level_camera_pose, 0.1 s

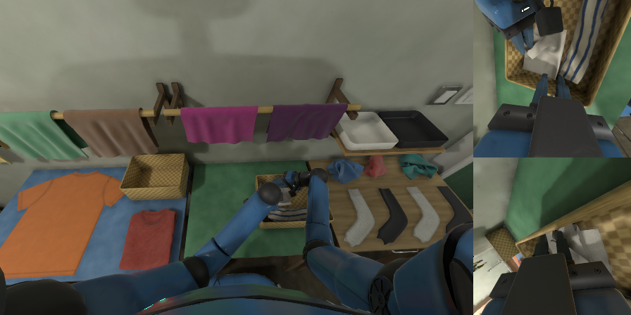R 201 802 468, -62 73 29, 67 68 -31, 20. L 149 728 345, 20 92 35, 4 34 -94, 20. Base. Head -3 52. Camera 1624, 0 78 62, 100 0 0
R550701367438573529567568469020 L537682336520592535504534406020 B500500500 E500500

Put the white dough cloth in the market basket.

R550700367440575526569566470024
